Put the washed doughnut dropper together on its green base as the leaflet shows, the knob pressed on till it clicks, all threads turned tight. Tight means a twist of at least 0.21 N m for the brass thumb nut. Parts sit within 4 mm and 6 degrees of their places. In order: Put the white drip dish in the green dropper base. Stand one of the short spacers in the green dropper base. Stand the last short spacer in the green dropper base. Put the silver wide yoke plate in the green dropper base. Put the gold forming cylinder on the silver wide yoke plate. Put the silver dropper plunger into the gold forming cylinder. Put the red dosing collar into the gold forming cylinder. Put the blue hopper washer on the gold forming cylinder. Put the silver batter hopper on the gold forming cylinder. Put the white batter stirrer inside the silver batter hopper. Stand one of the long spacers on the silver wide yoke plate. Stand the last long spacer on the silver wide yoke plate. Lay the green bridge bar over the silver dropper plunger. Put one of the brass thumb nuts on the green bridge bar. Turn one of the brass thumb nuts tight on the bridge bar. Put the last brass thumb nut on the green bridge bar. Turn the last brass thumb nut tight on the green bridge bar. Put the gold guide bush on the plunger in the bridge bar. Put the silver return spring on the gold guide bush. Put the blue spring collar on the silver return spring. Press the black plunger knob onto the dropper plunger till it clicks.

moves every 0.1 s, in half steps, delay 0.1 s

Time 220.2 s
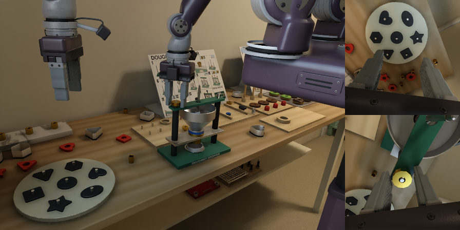C522 R504568442500600500597500474037e550459448 L441548397499600500494500400060e494445393

R504498500500392500500
R503498498500390500500
R502498499500390500500
R503498501500392500500
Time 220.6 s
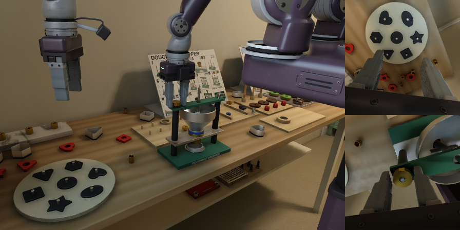C522 R505568442500600501584499555037e550459448 L441548397499600500494500400060e494445393

R503498501501398502500
R503498501499438503500
R503498501498478501500
hold
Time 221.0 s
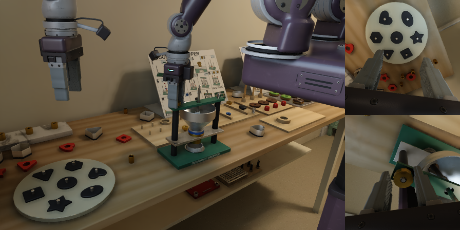C522 R504568442500600500539500592037e550459448 L441548397499600500494500400060e494445393

R503498501500502500463
hold
hold
hold
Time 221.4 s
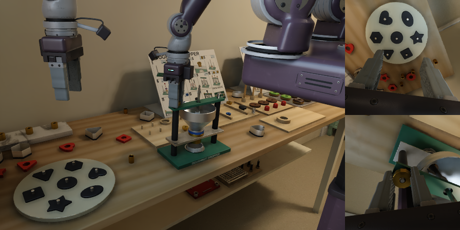C522 R504568442500600500539500592028e550459448 L441548397499600500494500400060e494445393

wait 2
R503498498500542500500
R503498498500586500500
R503498498500600500500
R503498498500602500500
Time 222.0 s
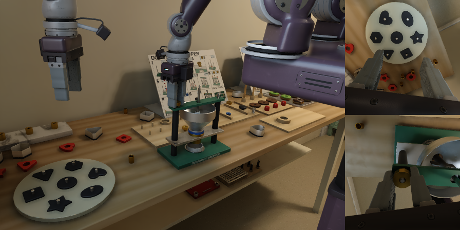C522 R504568442500600500573500569027e550459448 L441548397499600500494500400060e494445393

R503498498500602500500
R503498498500604500500
R503498498500604500500
R503498498500602500500
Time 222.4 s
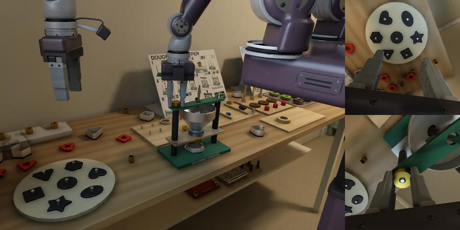C522 R504568442500600501600500498027e550459448 L441548397499600500494500400060e494445393

R503498498500602500500
R503498498500602500500
R503498498500602500500
R503498498500604500500
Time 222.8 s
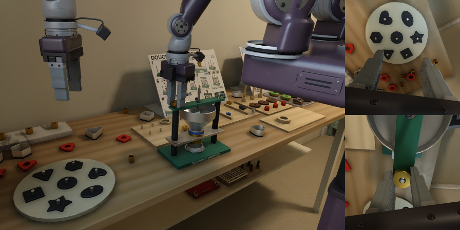C522 R504568442500600501571501429027e550459448 L441548397499600500494500400060e494445393

R503498498498602501500
R503498498498602501500
R503498498498602501500
R503498498498602501500
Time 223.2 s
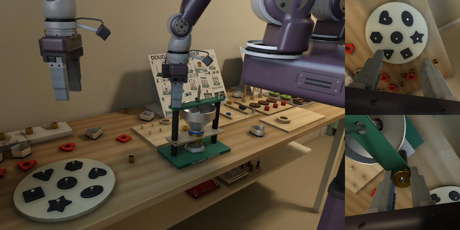C522 R504568442500600501500501400027e550459448 L441548397499600500494500400060e494445393

R503498498498602501500
R503498498498604501500
R503498498498602501500
R503498498498598501500
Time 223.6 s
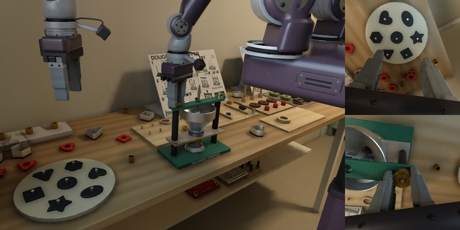C522 R504568442500600501430501428027e550459448 L441548397499600500494500400060e494445393

R503498498498572501500
R503498498498542501500
R503498498498528501500
R503498498498528501500
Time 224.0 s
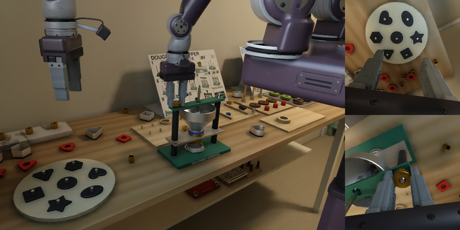C522 R504568442500600501406501467027e550460448 L441548397499600500494500400060e494445393

R503498498498528501500
R503498498498526501500
R503498498498526501500
R503498498498526501500
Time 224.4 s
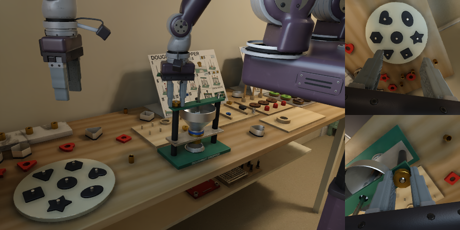C522 R504568442500600501401501486027e550460448 L441548397499600500494500400060e494445393

R503498498498528501500
R503498498498526501500
R503498498498520501500
R503498498498514501500
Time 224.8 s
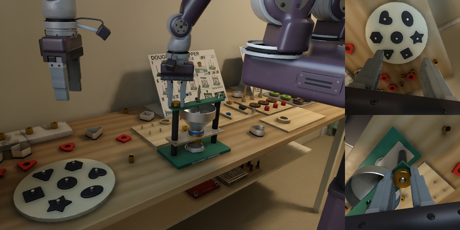C522 R504568442500600501400500504027e550460448 L441548397499600500494500400060e494445393

R503498498500510500500
R503498498500510500500
R503498498500510500500
R503498498498510501500
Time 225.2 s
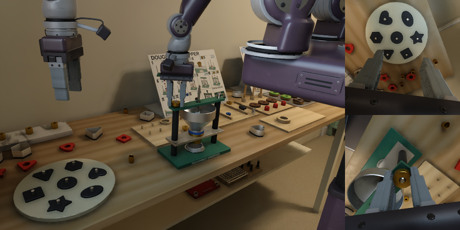C522 R504568442500600501401500512027e550460448 L441548397499600500494500400060e494445393

R503498498500510500500
R503498498500512500500
R503498498500510500500
R503498498500510500500
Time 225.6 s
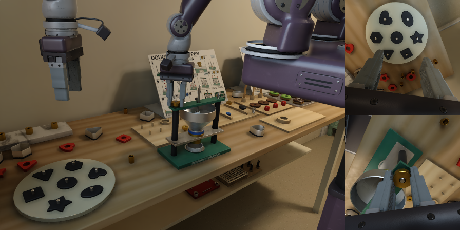C522 R504568442500600501402500518027e550460448 L441548397499600500494500400060e494445393

R503498498500510500500
R503498501500498500500
R503498501500496500500
hold
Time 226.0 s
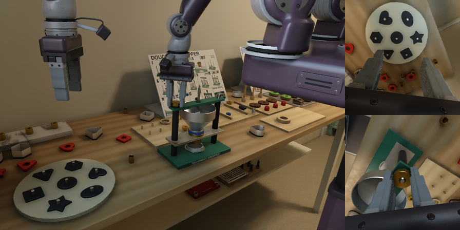C522 R504568442500600501402500520027e550460448 L441548397499600500494500400060e494445393

hold
hold
R503498498500506500500
R503498498501512502500
R503498498501510502500
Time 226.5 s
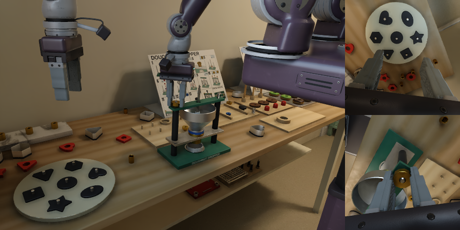C522 R504568442500600501403500523027e550460448 L441548397499600500494500400060e494445393

hold
hold
R503498498500510500500
R503498498500516500500
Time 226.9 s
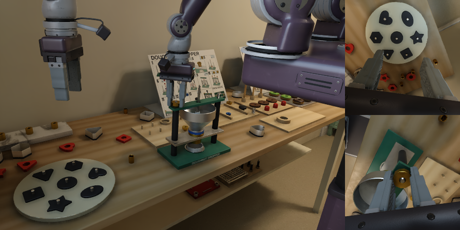C522 R504568442500600501403500526027e550460448 L441548397499600500494500400060e494445393

R503498498500512500500
hold
hold
R503498498498502501515
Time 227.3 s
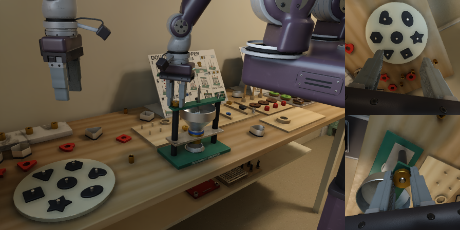C522 R504568442500600501405500531027e550460448 L441548397499600500494500400060e494445393

hold
R503498498500502500500
R503498501
hold
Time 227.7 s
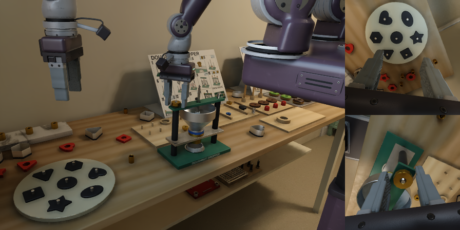C522 R504568442500600501405500532042e550460448 L441548396499600500494500400060e494445393

hold
hold
hold
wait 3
R505498501
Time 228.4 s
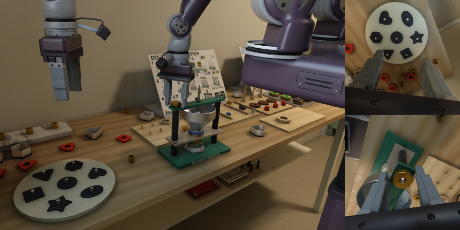C522 R504568442500600501405500532042e550460448 L441548397499600500494500400060e494445393

hold
hold
hold
R503478505
R505462516
